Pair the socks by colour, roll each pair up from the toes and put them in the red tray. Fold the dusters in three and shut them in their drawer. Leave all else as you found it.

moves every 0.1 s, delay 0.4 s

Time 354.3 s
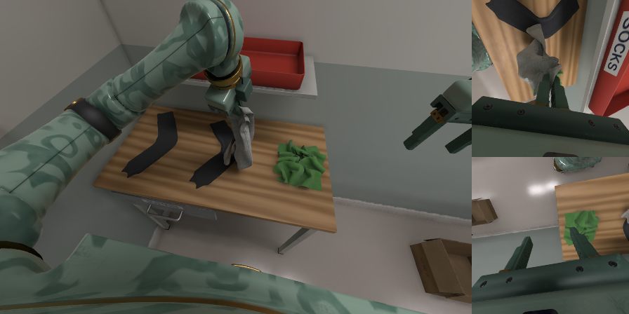C554 R593569302499600500401499513069e625509237 L498572339520591536545459579006e424557316 E511554

L498485498501500500500
L499488499
hold
hold
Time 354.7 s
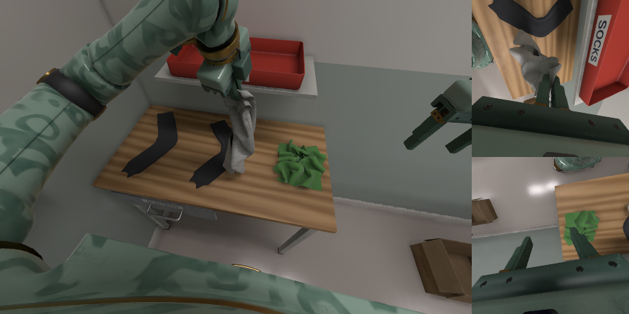C554 R593569302499600500401499513069e625509237 L497561338521591536545459579006e423547318 E511554

hold
L500499499
hold
hold
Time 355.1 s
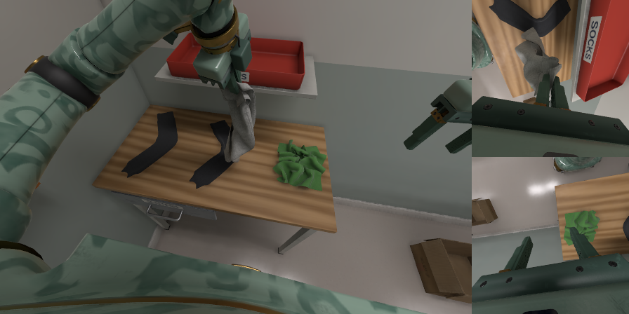C554 R593569302499600500401499513069e625509238 L497558338521591536545458579006e423544319 E511554

hold
hold
hold
hold
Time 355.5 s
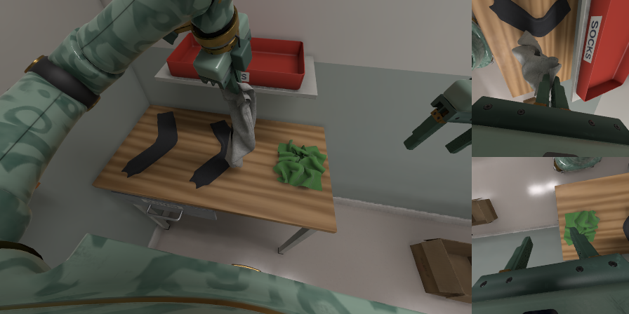C554 R593569302499600500401499513069e625509238 L497558338521591537545458579006e423544319 E511554

hold
hold
hold
hold
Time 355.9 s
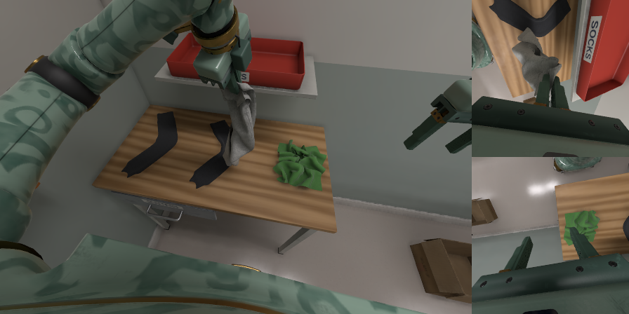C554 R593569302499600500401499513069e625509238 L497558338521591537545458579006e423544319 E511554

hold
hold
hold
hold
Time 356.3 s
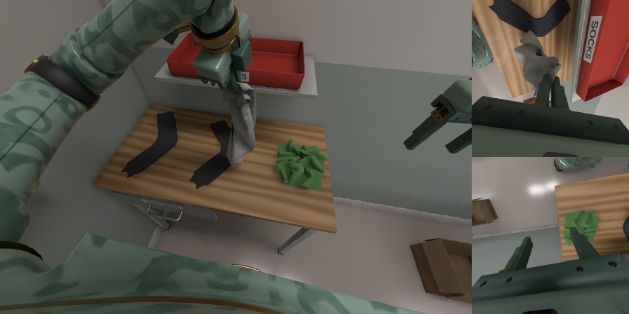C554 R593569302499600500401499513069e625509237 L497558338521591537545458579006e423544319 E511554

hold
hold
hold
hold
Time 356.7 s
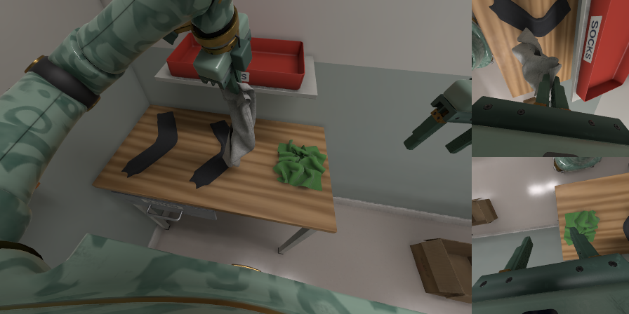C554 R593569302499600500401499513069e625509237 L497558338521591537545458579006e423544319 E511554

hold
hold
hold
hold
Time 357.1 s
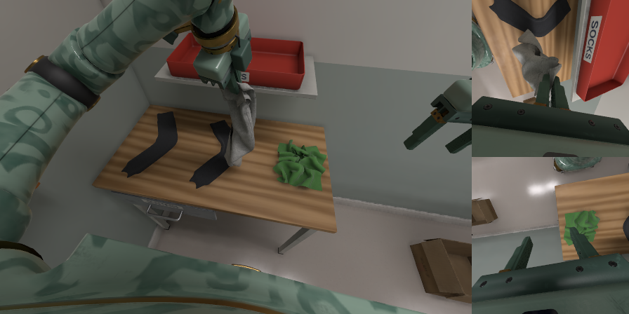C554 R593569302499600500401499513069e625509237 L497558338521591537545458579006e423544319 E511554

hold
hold
R497500499500501501500
R494500498499503502500
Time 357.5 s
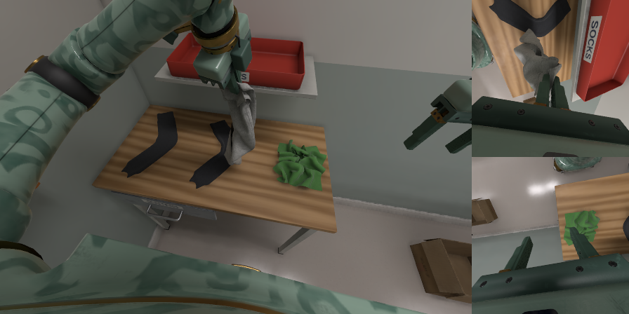C554 R593569302499600500401499513069e625509237 L497558338521591537545458579006e423544319 E511554

R491501498499506504500
R488501498498508506500e500500501
R484502497497510507500e499498502
R480501496496513508500e499500503
